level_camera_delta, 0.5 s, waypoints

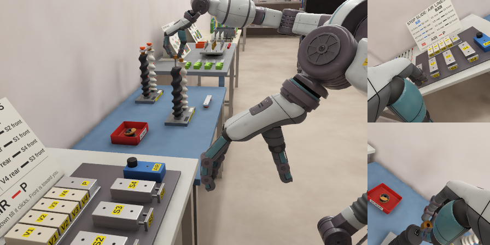R -52 303 1526, -2 100 3, -99 -2 12, 13, tips 21 39 153, 34 72 155, 9 72 155. L 109 334 504, 0 100 0, 100 0 0, 119, tips 22 14 152, 30 -130 154, 6 -130 154. Base. Camera 664, -1 40 92, 100 4 0

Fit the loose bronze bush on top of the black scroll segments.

R499506500500500500487t501516495i498494498m499491496 L500500500 B500500500
